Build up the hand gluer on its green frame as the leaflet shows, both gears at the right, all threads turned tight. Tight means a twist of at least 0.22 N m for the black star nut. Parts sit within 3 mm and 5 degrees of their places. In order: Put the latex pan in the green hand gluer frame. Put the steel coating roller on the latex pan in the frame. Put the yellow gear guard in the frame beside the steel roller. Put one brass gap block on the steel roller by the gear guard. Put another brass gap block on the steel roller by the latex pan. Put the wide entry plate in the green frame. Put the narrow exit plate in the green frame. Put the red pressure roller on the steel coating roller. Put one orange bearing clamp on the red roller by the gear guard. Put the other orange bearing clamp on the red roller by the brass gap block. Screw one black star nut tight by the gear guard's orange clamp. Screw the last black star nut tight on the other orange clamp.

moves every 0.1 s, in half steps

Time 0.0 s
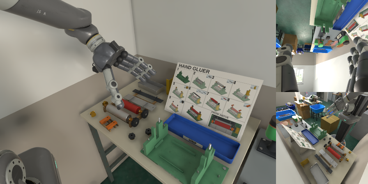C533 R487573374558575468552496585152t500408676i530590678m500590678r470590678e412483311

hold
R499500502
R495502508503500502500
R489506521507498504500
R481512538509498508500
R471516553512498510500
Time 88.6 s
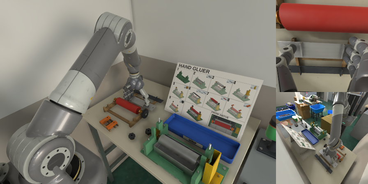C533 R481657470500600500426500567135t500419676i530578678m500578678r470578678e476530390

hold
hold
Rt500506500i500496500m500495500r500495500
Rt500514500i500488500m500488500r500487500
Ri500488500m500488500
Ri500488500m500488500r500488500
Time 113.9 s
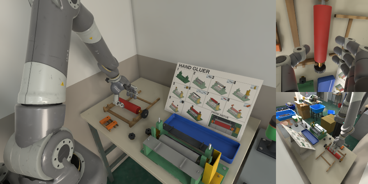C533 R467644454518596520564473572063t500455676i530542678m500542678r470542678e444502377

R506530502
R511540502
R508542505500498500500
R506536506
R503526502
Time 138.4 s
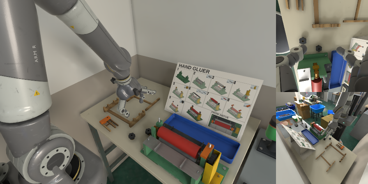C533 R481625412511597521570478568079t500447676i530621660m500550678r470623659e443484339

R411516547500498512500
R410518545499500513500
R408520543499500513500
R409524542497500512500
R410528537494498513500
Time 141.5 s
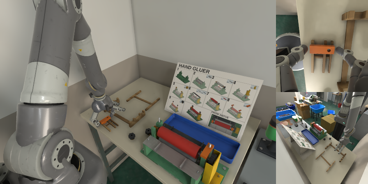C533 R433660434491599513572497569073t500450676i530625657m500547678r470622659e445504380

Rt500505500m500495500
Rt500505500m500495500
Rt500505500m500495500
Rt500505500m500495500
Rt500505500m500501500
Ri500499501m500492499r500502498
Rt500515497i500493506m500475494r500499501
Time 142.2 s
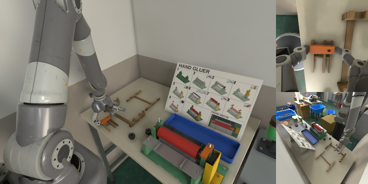C533 R433660434491599513572497569063t500457676i530625657m500543678r470622660e444504380

Rt500524494m500460488r500495504
Rt500527493i500492506m500459486r500492506
R500498500t500529492i500492506m500458485r500491507
R500490500i500492506r500492506
R500480500i500492505r500492505
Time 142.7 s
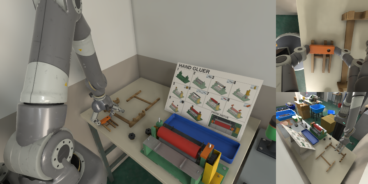C533 R433660434491599513572497569059t500458676i530613666m500540678r470612667e444504379

R504464498i500492505r500496503
R511448498503500499500i500492505r500496502
R529434492507500497500i500492505r500496502
R549430486509500494500i500492505r500498501
R565434480511500490500i500493504r500496502
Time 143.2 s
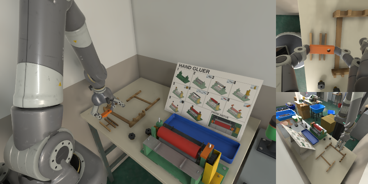C533 R439645432494598518572492569059t500458676i530601673m500540678r470604672e444494366

R577442476511500486500r500495502
R583450470510500485500
R583458467507500485500i500499500r500496502
R586462462504502486500r500495502
R585464459500502488500
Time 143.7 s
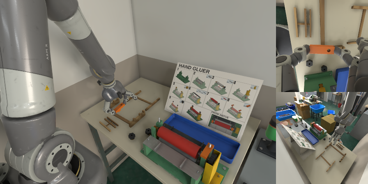C533 R461632424506596526570477568059t500458676i530596676m500540678r470598675e443487347

R584466454496500491500i500498501
R584470449493500496500
R582472446492500502500
R580470445490498505500
R578472441489498510500
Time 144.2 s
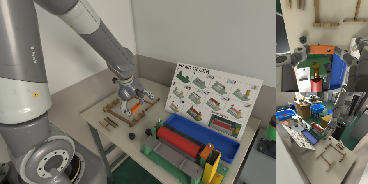C533 R482624411508597522569479569059t500458676i530595677m500540678r470595676e444484337

R576474437490498512500
R572478435490498515500
R568482434492498516500
R558492442494498513500
R543502454495500511500
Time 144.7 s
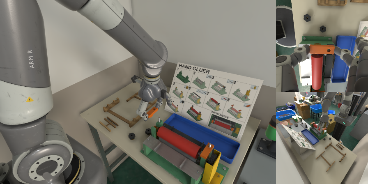C533 R503618392494599514569494572059t500458676i530595677m500540678r470595676e450485334

R525510471
R514514485499500502500
hold
hold
hold
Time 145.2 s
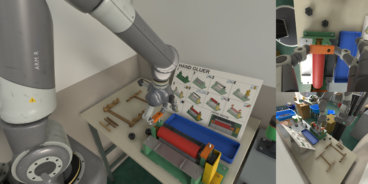C533 R506620388491599513570497572059t500458676i530595677m500540678r470595676e454486335

R500500500
hold
R500504500
R500508500497498501500
R500510500
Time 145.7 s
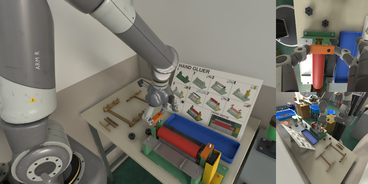C533 R506622388491599512569497572059t500458676i530595677m500540678r470595676e455486336

R502510501
R500510500
R498510499
R498510499
R500510500
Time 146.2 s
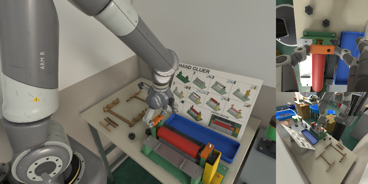C533 R506624388491599512569498572059t500458676i530595677m500540678r470595676e457487337

R500510500
R500510500
R500510500
R500510500
R500510500
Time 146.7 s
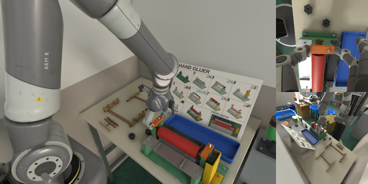C533 R506628388491599512569498572059t500458676i530595677m500540678r470595676e459488338

R500510500
R500510500
hold
hold
hold
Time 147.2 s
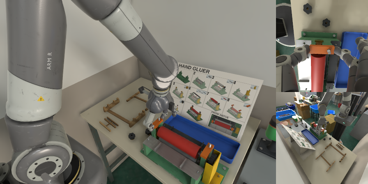C533 R506630388491599512569498572059t500458676i530595677m500540678r470595676e460488339

R500502500t500522495m500467491
Rt500507499m500488498
Rt500499500m500501500
Rt500498500m500502500
Rt500497500m500503500
R500500500t500496500m500503500
Rt500493500i500515492m500506500r500514493
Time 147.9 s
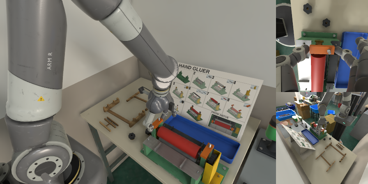C533 R506630388491599512569498572067t500453676i530595677m500544678r470595676e460488339

Rt500495500i500519490r500520489
Ri500518489r500520488
Ri500513490r500516489
Ri500510492r500511491
Ri500510492r500507494
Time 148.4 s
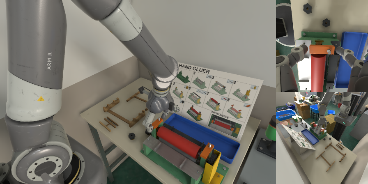C533 R506630388491599512569498572076t500449676i530619661m500549678r470621660e460488339

Rr500503497
R501492498r500505496
R501484498
R501470498i500501499
R495462504500498500500r500501499
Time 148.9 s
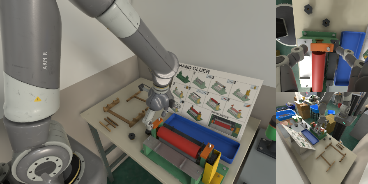C533 R507625388491599512569498573076t500449676i530624657m500549678r470625657e458487338

R482478529498492496500
R465504556494484494500
R457530567493478493500
R460550562492476490500
R469568544492476490500
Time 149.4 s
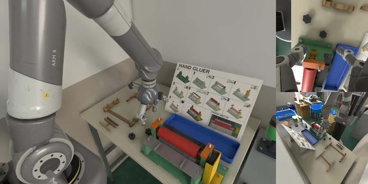C533 R497631402496600505555498584076t500449676i530625657m500549678r470625657e457489345

R479576529494478491500
R490568515494482494500
R497554505496486495500
R497538501499490497500
R498524499
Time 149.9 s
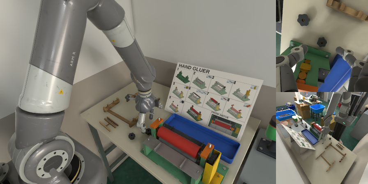C533 R495647405499600500543500590076t500449676i530625657m500549678r470625657e464496358

R500510500
hold
hold
hold
R501504498498500499500t500508500m500492500
R501508498t500512500m500488500
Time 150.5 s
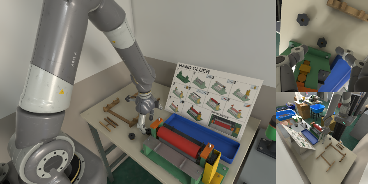C533 R495648405500600500543500590069t500452676i530625657m500545678r470625657e464497359

R500512500t500512500m500488500
R502512501t500507499i500498502m500491499r500498501
R500514500t500502500i500500499m500498500r500500499
R500514500t500507499i500498501m500490498r500499501
R501514498t500515497i500495504m500479494r500496504
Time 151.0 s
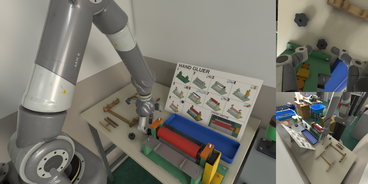C533 R495652405500600500543500590045t500463675i530623658m500532677r470624657e466498361

R501514498t500503500i500501500m500496500r500501500
R500514500t500497501i500503498m500508502
R500514500500498500500t500493502
R500520500i500501499
R500526500
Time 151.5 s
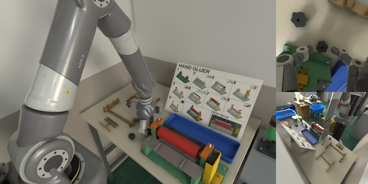C533 R496657404500600500542500591048t500463676i530625657m500535678r470624658e468501364

R500526500
R500520500
R500510500
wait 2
Rt500504500m500497501
Rt500505500m500496501
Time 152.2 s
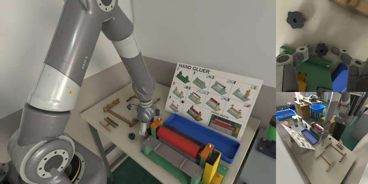C533 R496660405500600500542500591048t500463676i530625657m500535678r470624657e470503366

Rt500505500m500495500
Rt500505500m500494500
Rt500505500m500494500
Rt500505500m500495500
Rt500505500m500494500
